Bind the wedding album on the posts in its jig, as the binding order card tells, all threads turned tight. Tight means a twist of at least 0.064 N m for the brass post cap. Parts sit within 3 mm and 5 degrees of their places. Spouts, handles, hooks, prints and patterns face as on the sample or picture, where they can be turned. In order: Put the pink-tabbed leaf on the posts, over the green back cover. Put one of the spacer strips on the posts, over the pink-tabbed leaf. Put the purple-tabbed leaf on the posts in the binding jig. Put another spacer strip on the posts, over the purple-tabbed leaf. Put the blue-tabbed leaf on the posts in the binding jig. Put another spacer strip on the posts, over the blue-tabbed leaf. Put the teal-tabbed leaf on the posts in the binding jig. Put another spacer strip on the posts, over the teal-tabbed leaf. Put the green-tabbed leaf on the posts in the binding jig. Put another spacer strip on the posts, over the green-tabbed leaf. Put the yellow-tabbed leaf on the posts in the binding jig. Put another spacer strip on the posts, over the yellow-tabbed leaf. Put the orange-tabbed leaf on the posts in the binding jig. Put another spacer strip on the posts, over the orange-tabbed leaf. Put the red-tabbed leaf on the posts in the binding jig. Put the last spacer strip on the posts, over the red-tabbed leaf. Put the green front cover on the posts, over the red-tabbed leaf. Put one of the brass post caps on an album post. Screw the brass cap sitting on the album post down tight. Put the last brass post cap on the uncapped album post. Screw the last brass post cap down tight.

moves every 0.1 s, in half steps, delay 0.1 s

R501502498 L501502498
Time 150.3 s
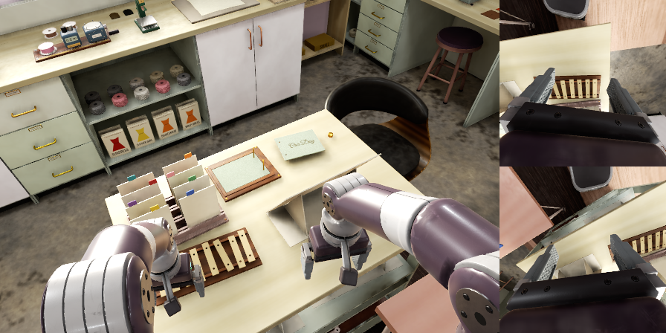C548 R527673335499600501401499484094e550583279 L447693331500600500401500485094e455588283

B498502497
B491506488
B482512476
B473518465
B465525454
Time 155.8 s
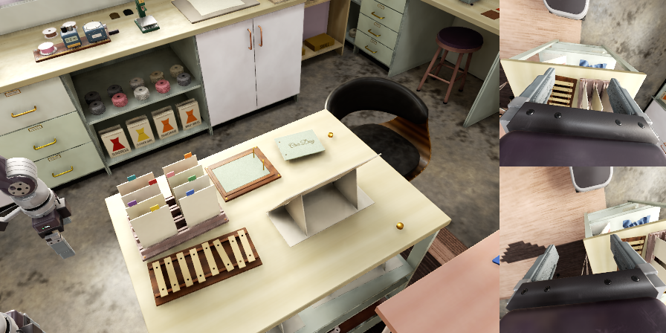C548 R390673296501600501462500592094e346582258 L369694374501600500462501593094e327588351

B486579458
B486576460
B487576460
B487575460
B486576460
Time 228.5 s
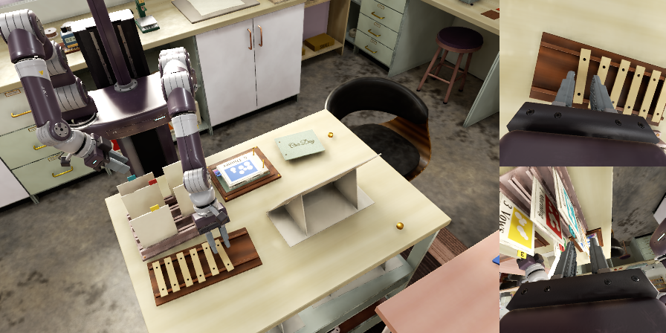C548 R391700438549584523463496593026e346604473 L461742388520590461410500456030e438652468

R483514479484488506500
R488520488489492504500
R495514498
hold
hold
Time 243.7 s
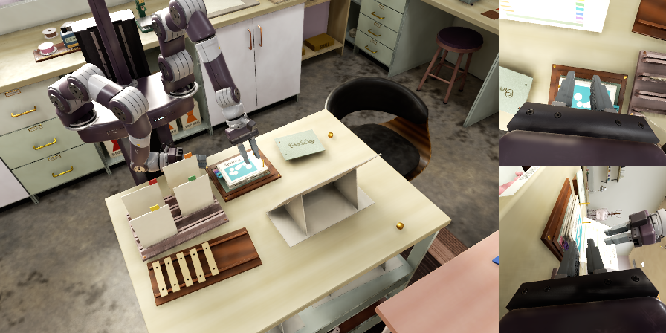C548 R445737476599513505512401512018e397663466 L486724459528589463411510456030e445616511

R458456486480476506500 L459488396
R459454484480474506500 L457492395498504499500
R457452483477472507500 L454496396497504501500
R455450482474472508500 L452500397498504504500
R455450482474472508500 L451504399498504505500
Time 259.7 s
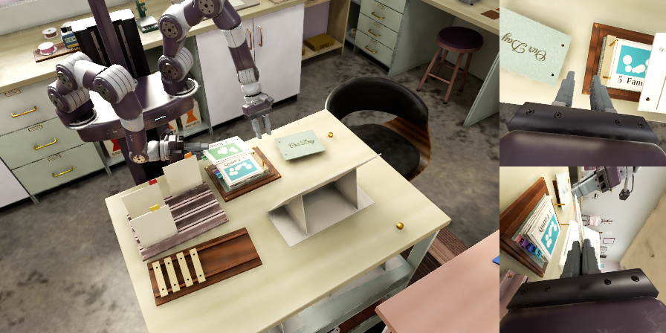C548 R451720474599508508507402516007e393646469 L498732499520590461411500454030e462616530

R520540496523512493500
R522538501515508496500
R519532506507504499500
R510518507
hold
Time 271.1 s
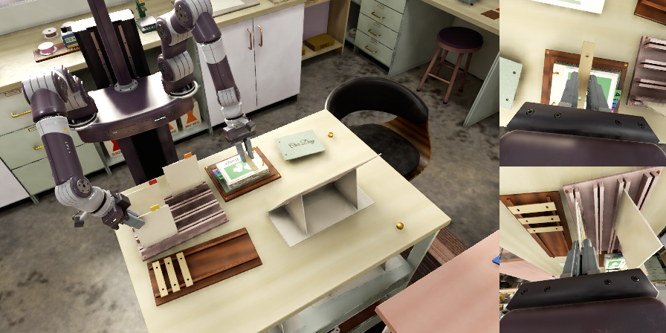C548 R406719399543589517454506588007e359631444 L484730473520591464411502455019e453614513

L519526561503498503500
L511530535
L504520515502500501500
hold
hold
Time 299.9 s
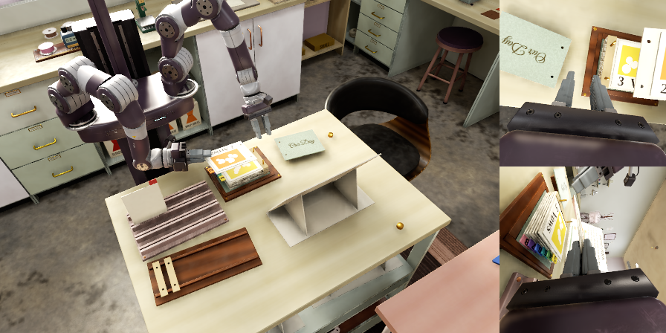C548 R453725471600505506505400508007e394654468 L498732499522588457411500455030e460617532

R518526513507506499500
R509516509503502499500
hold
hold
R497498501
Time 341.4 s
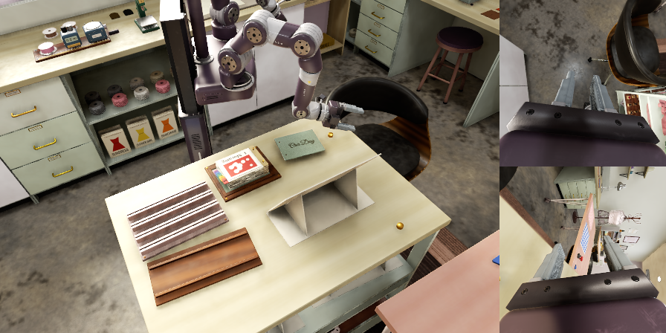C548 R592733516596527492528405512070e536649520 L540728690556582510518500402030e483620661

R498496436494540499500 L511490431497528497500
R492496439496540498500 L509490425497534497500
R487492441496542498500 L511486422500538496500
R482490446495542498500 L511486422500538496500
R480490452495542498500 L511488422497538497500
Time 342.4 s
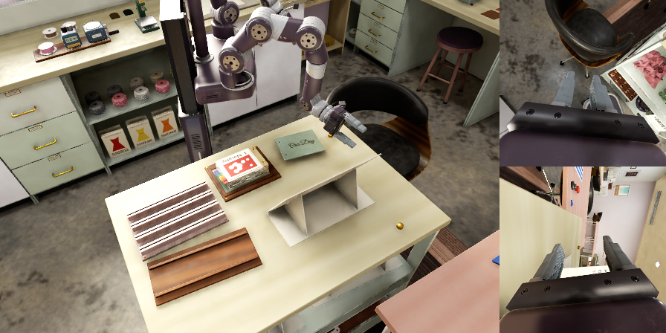C548 R584730488564522426529404497070e541649533 L546722651555579473456499410030e487615653

R460486495495540496500 L509486421497540497500
R456486505495542496500 L506488422497540497500
R454488515498542495500 L506488422497540497500
R454488525498542495500 L505488421497538497500
R454490534496540494500 L505488421497538497500
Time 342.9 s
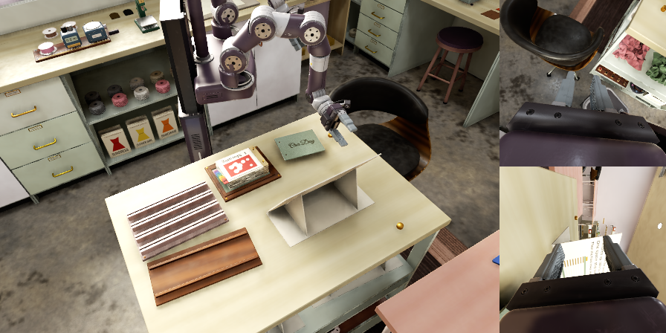C548 R575727488538519409524403490070e543649542 L548720633545577456431500428030e490614649

R455492546496540494500 L505488421496538498500
R456494555497540492500 L505488419496540498500
R457496562499542493500 L504488418496540498500
R458500565499542493500 L504490418496538498500
R463506564501540492500 L504490418498538499500
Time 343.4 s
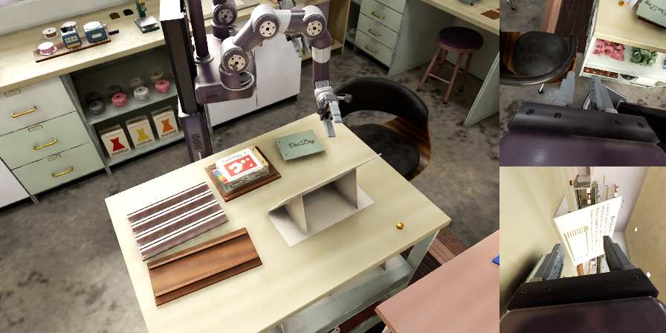C548 R564726500505516401513402485070e544650555 L549717612529576442410500455030e497615644

R468508562501540492500 L503490420498538499500
R475512557501540492500 L501490424496536498500
R478514549501540492500 L502494426496534498500
R484516541501540492500 L502496431498532499500
R487516534501542492500 L501500439498530499500
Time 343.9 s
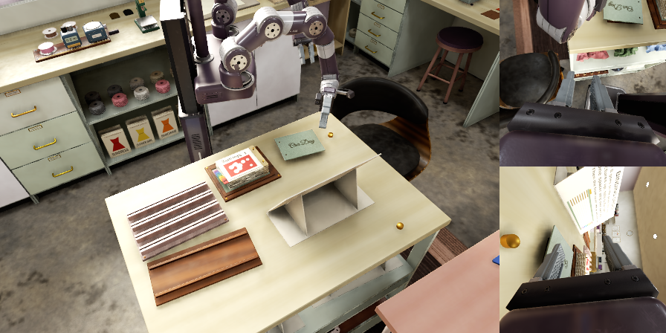C548 R556729515472518406500402481070e546656564 L550716592509575434401500486030e504617636

R489518526503542493500 L500506452498524499500
R492518518503540493500 L501510468498516499500
R494516513502536495500 L498506484
R496516509502532495500
R494514504502524496500
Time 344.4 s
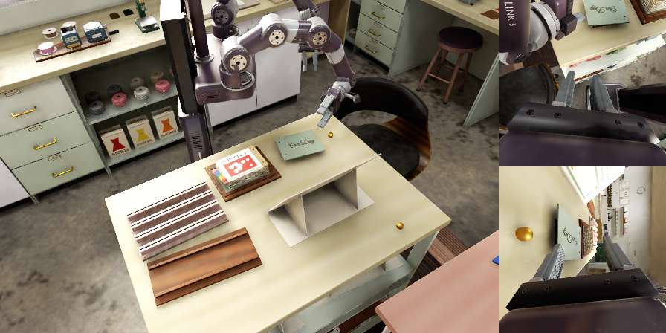C548 R555734522442523422487403481070e550664560 L550717581497574433400500505030e510621630

R493512501501516498500
R496508500
hold
hold
hold
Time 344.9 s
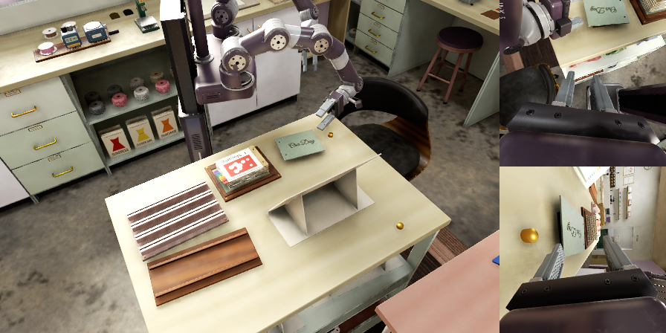C548 R554737522433524430484403482070e552669557 L550717581497574433400500505030e510621630

hold
R491510496
R485522493
R482526492
R484522493
R481514489
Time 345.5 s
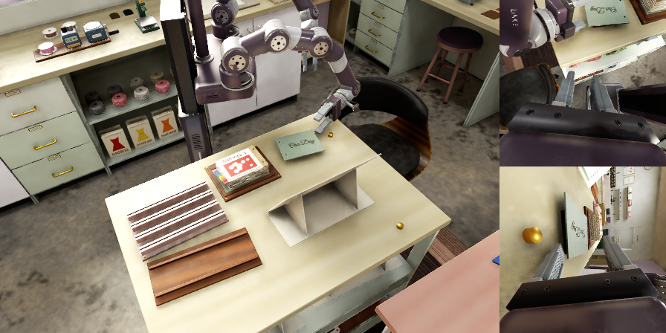C548 R552741521433524430484403482070e552671557 L550717581497574433400500504030e510621630

R481508485
R481502483
R483498484501500498500
hold
R495498498
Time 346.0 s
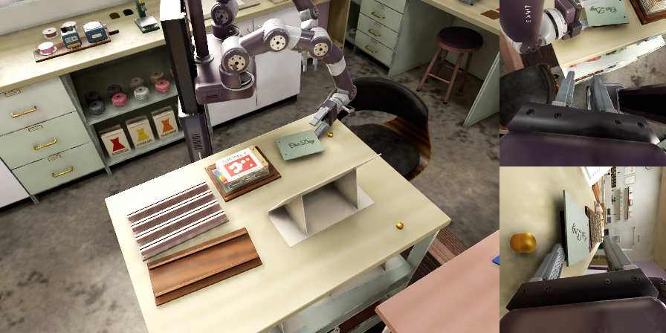C548 R547743517433525430483403482070e551670554 L550717581497574433400500505030e510621630

hold
R497498501
R497498501500500500460
R499498502497500501460
R500498504494500504460
R502496505492500508466
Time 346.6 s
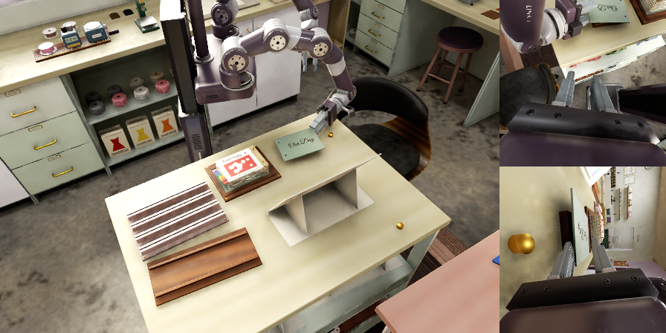C548 R547743517433523430484403483025e551670554 L550717581497574433400500504030e510621630

R504496506491500509500
R502498505493500506500
hold
R497498501
hold
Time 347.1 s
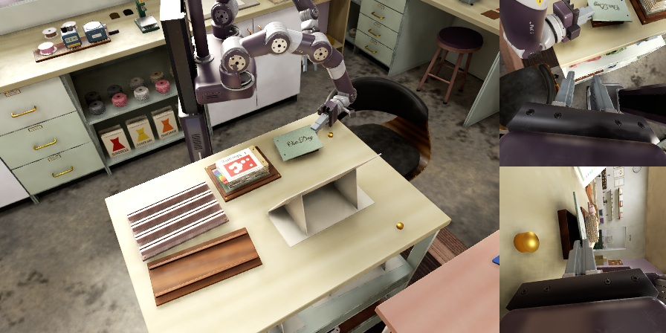C548 R548743518432517429488401488003e552675555 L550717581497574433400500504030e510621630

hold
hold
R499478497
R501456492497496501500
R511444476492486503500
R522442460486476507500
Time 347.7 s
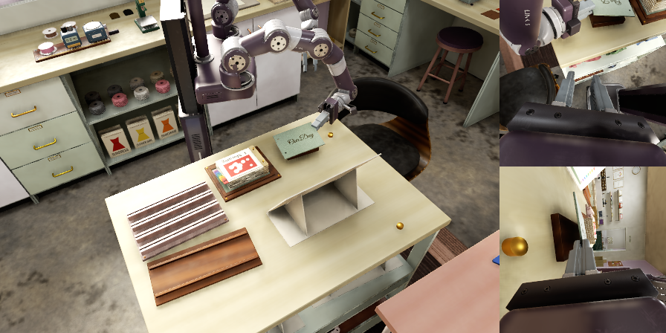C548 R549736515435515425490401490003e551669555 L550717581497574433400500505030e510621630

R530442448483470508500
R533440445481466509500
R534440443481464509500
R535440446482464507500
R536444448483464508500
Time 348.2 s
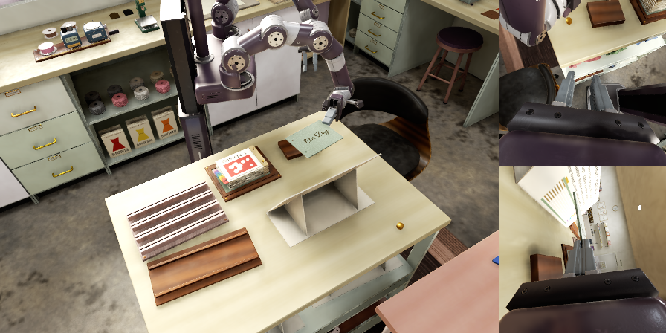C548 R557723502456500410497400502003e550663553 L550717581497574433400500505030e510621630

R539446452483464508500
R543450453483464508500
R544452456486464507500 L499500497
R543456458488462508500 L506504483
R544460460488462508500 L512506464
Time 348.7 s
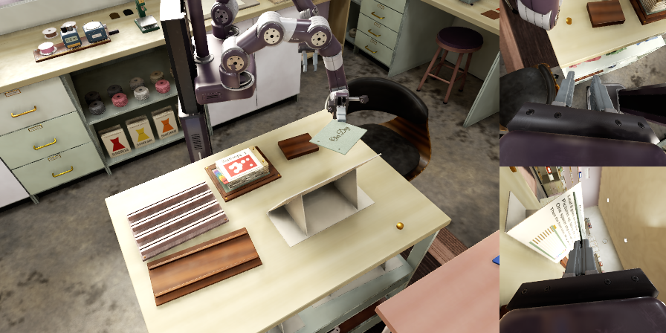C548 R568710489488485402501401515003e548657547 L550718580497574433400500505030e510621630

R543466462489462506500 L520512441
R544470465490460507500 L530514423
R542476469493460506500 L534518410
R542480470495462506500 L536520404
R540486474496462505500 L537520403
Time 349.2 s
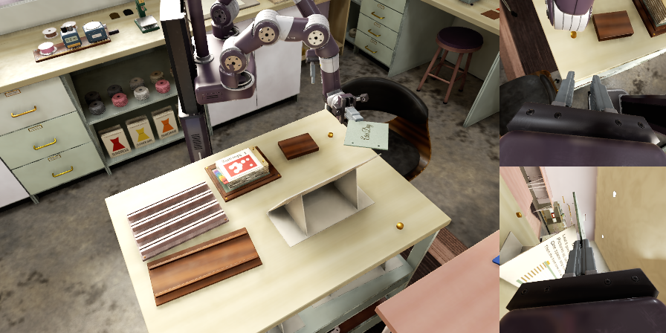C548 R580702480523478405500403523003e546651539 L557722562496575434400499505030e515627621

R538488478498460505500 L537518403
R532494482499460506500 L536518404496498498500
R529496484500462504500 L536518404
R527500488503462503500 L533518412
R525504489503460503500 L528514423
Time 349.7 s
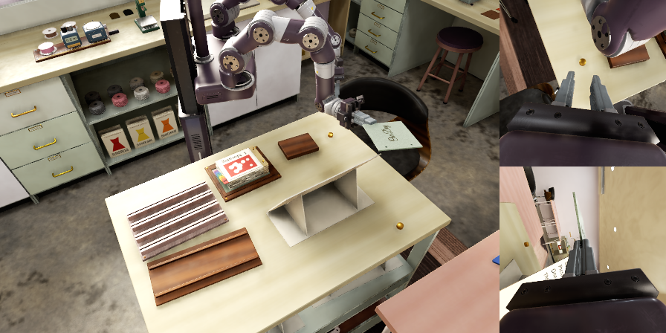C548 R590701474555479419497403523003e541647528 L567728536496574433400499505030e522641606

R517506490505460504500 L522510440
R512508492505460504500 L517506457
R508508497505460502500 L507500479
R502508501506460501500
R497508503506462501500
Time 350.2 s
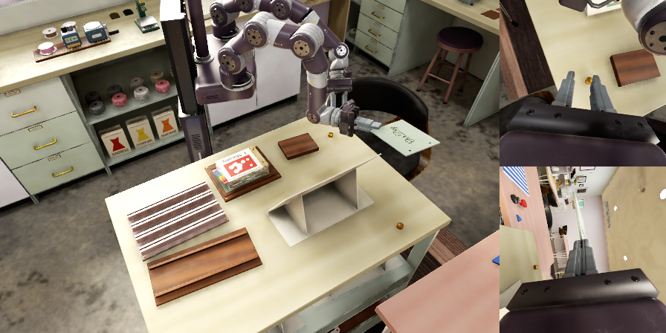C548 R595704472582485446492402516003e533646512 L572730524497574433400500505030e524653598

R491508505506462501500
R486508507506460501500
R481506509506460501500
R474504510507460499500
R468502512505460498500
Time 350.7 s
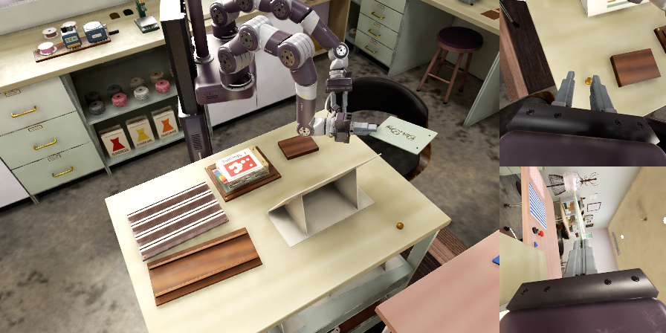C548 R591706473596488476489401507003e523647499 L572730524497574433400500504030e524653598

R460502515503460499500
R455504517503462499500
R450502519503462499500
R445502521500460500500
R436502522500458500500
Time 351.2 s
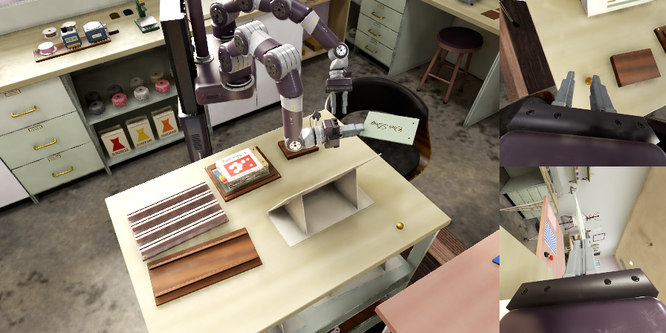C548 R580707478599488511488401501003e511648488 L572730524497574433400500504030e524653598

R429504521499460502500
R427506522499462502500
R422508522497460503500
R416508522497460503500
R411510522498460505500
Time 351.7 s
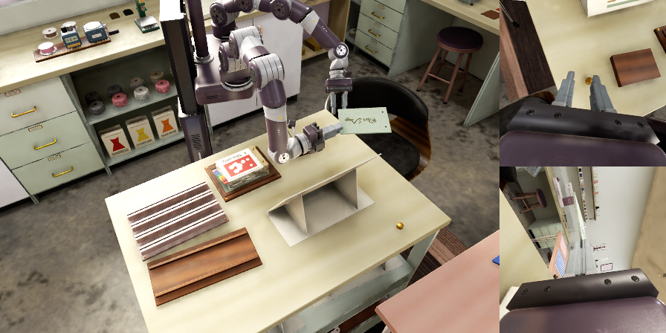C548 R563709483590491542491400499003e502650482 L572730524497574433400500504030e525653598

R408512520497460507500
R403512516497460507500
R399514514496462509500
R399514514495462511500
R405512512497464512500
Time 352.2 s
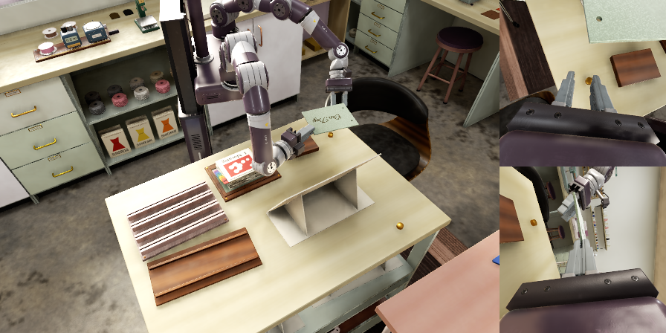C548 R539713487572499570499400500003e491652477 L572730524497574433400500504030e525653598

R412512511498468510500
R433508507498476505500
R450504504498482504500
R472502503499490502500
R490500502499496502500
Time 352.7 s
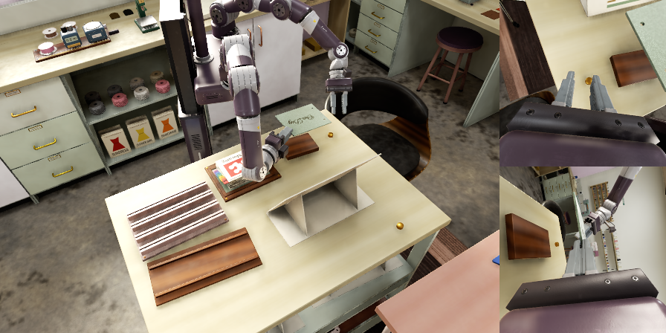C548 R521716489554505584506400503003e484654474 L571730524497574433400500504030e525653598

hold
hold
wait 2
R497498503
R498498505
hold
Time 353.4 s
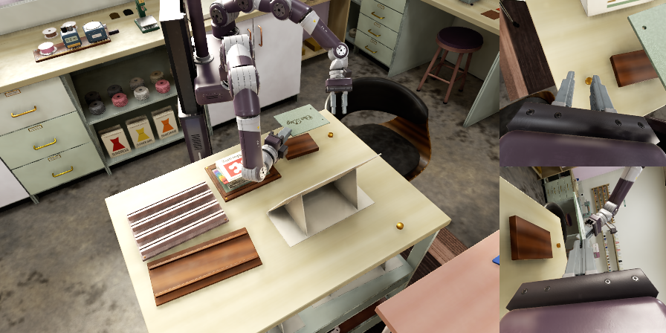C548 R521716489553506584506400503003e485654474 L572730524497574433400500504030e525653598

hold
hold
B497499500
B489496500
R496496500501500498500 B478492500
B466488500
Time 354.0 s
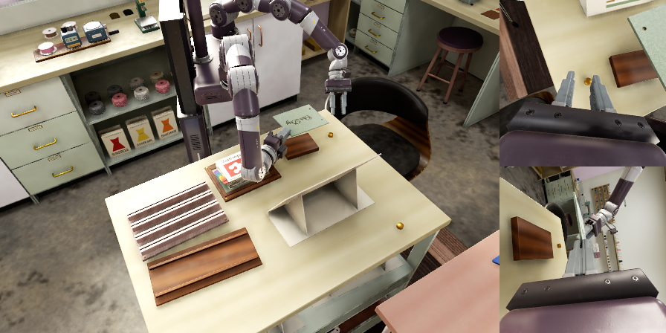C548 R519716488553506584507400503003e483654474 L570730524497574433400499504030e523653597

L490496498 B455484499
B447481499
B441479499
B438478499
B436478499
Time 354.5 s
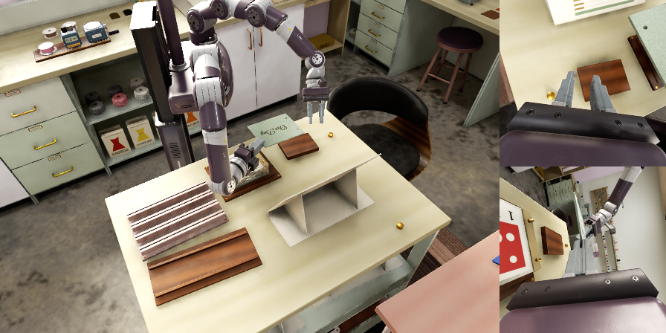C548 R493716475554506584506400503003e460654462 L544730510497574433400500505030e501653586

B438478499
B442479499
B449482499
B457485499
B467488500
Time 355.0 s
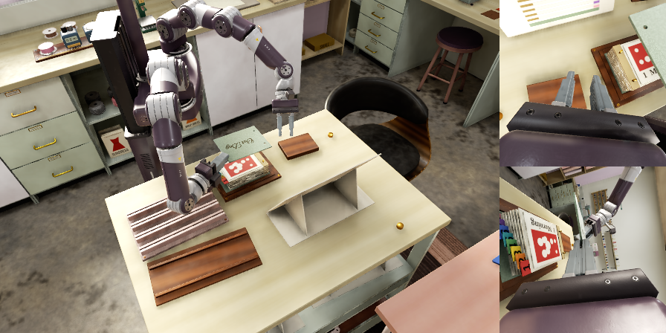C548 R462716459554505584506400503003e427654445 L513730494497574433400500505030e467653568

B479492500
B490496500
hold
hold
hold
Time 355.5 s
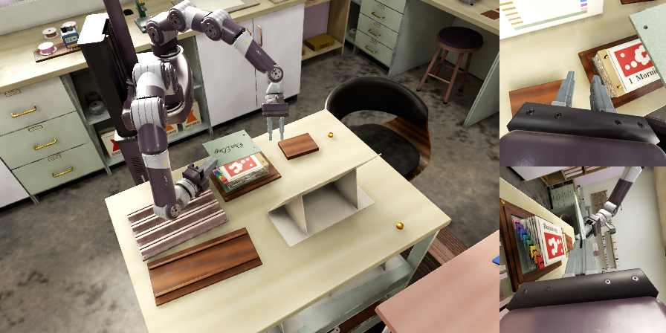C548 R458716456554506584506400503003e421653442 L509730491497574433400500505030e462653566

hold
hold
hold
hold
hold
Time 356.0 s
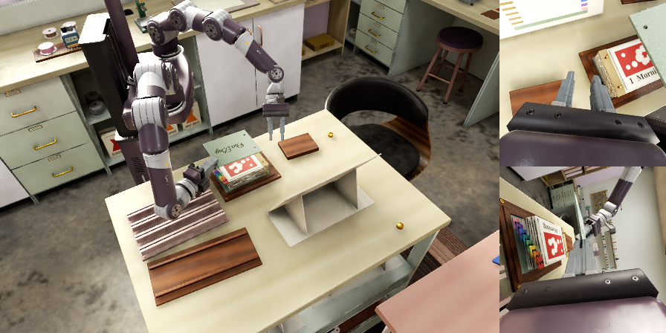C548 R458716456554506584506400503003e421654442 L509730491497574433400500505030e462653566

R499518502
R500540500
R502546496
R504538495
R503538499
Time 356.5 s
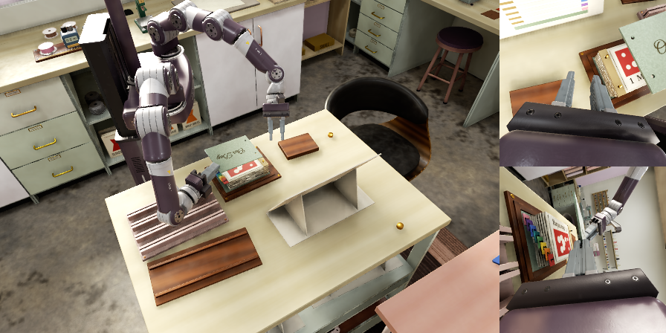C548 R458724455554505584506400503003e422660441 L509730491497574433400500505030e462653566

R501536503
R498522504
hold
hold
R499498502
R502498505
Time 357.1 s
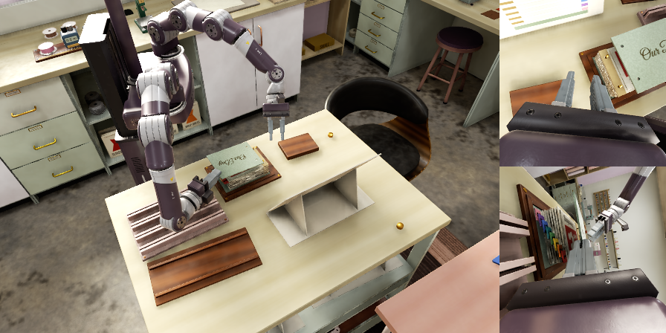C548 R459730455554506584506400503003e422667440 L509730491497574433400500505030e462653566

R522494519495502506500
R538490532492502512500
R530494526494502508500
R510504511
R499512502
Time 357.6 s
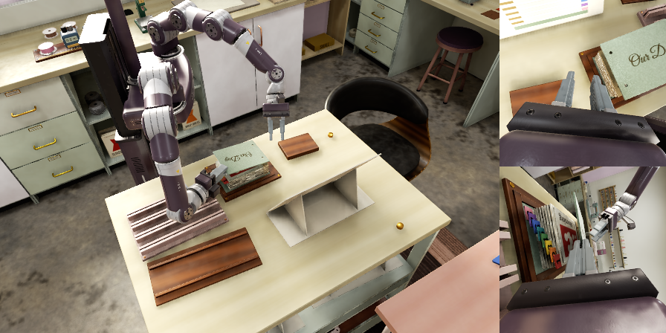C548 R465729460554512583512401507003e426661441 L509730491496574433400500505030e462653566

R497514501500500500500
R497514501
R497512501
hold
R498502504
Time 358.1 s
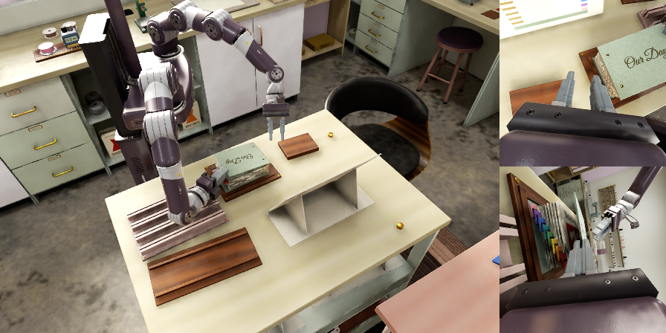C548 R465733459555511583511401506003e426665441 L509730491497574433400500505030e462653565

hold
R500500504
R501500503
hold
hold
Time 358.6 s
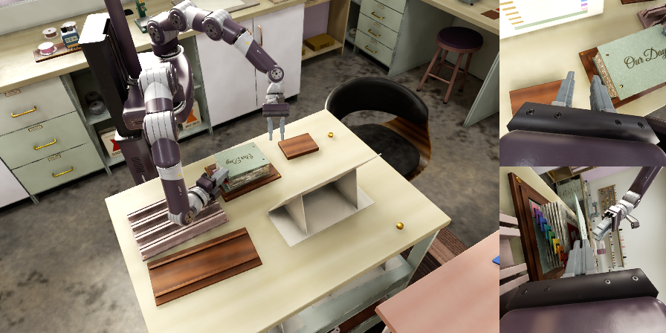C548 R465733460555511583510401506003e426665441 L509730491497574433400500505030e462653565

hold
R499498502501500498500
R497496501503500493500
R497494501505500489500
R496492500508500488500
hold
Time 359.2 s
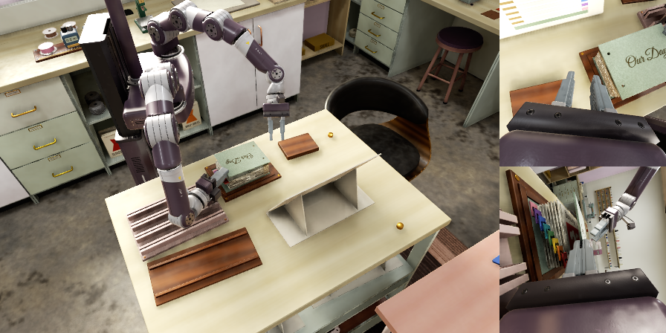C548 R465733459555505583504400503003e426668440 L509730491496574433400500505030e462653566

R497496503
hold
hold
R501484503493500510500
R501472503487500518500
R500480504491500516500
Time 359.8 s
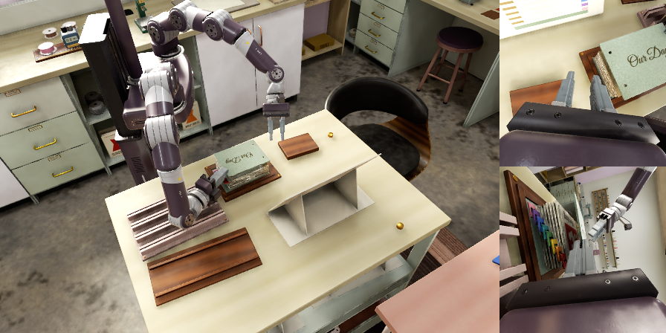C548 R465732459555506583506400503003e426666441 L509730491496574433400500505030e462653566

R498498504
R497510501
R498516499
R497516501
R499512502
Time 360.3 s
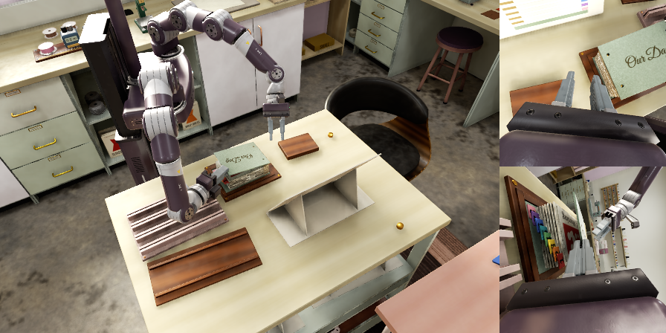C548 R465732459554513583513401507003e427663441 L509730491496574433400500505030e462653565

R498506504
R496500505
R498498504
R501498503
hold
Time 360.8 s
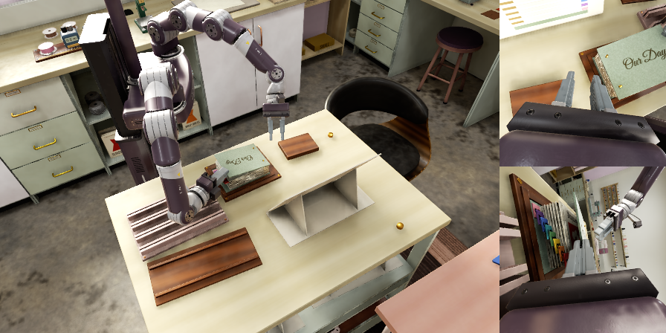C548 R465733460554513583513401507003e427664441 L509730491497574433400500505030e462653566

R499498502
hold
hold
R497498501500500500517
hold
hold
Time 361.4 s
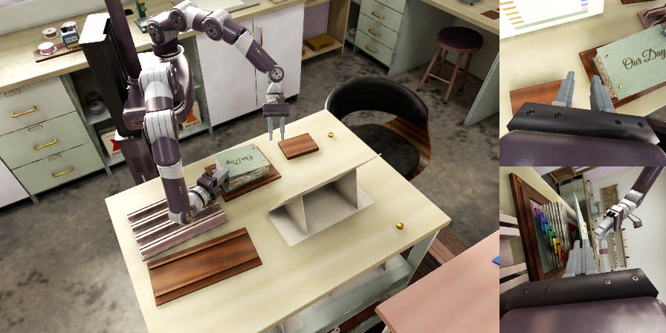C548 R465733460554513583513401507008e427664441 L509730491497574433400500505030e462653566

hold
R494498495
R484498482
R477492479
R475480487500498500500
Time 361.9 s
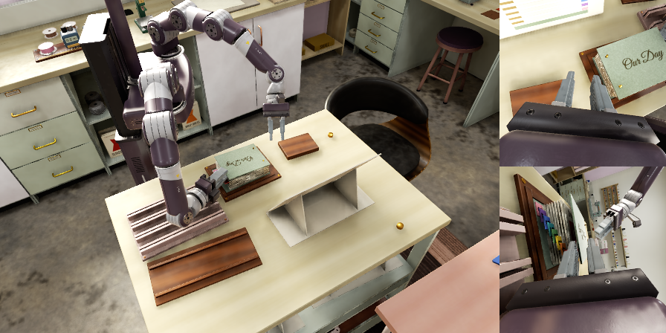C548 R463733457554513583513401507020e426665440 L509730491496574433400500505030e462653566

R477462507
R479442532
R480434544
R479432541500500500500
R481442529
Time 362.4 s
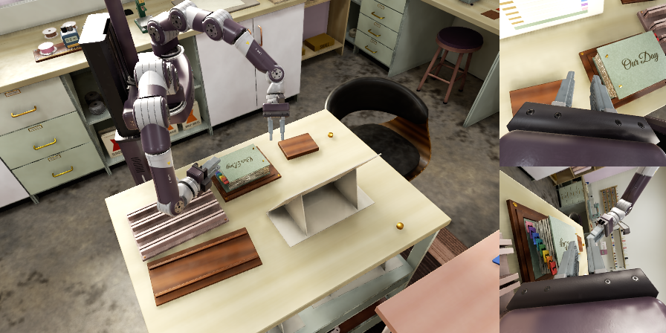C548 R458722462554514583513401508020e422654443 L509730491496574433400500505030e462653566

R483454519
R488470512501500498500
hold
R497496503
hold
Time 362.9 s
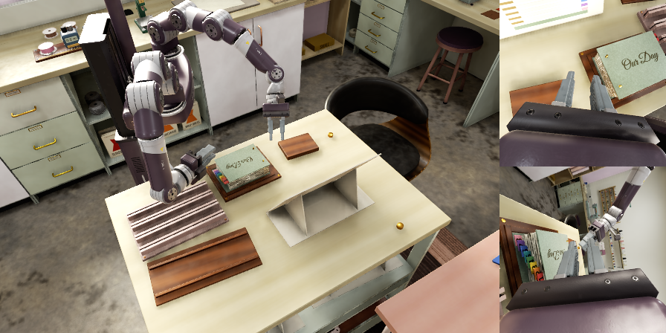C548 R455714465555513583513401508020e420644446 L509730491496574433400500505030e462653565

hold
B504501503
B514503511
B528506522
B542509534
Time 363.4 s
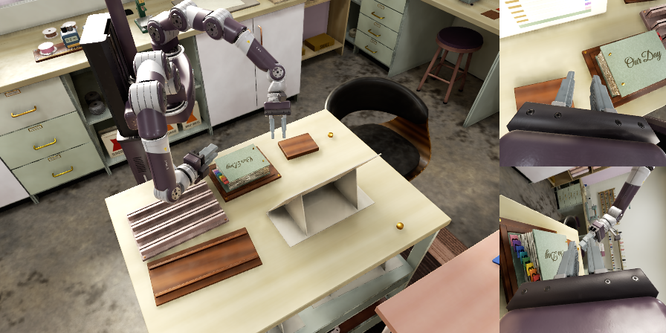C548 R459713467553513584512401507020e423644447 L512730494498574433400501503030e464653567

B553512543
B558513547
B559514548
B555513545
B548511540
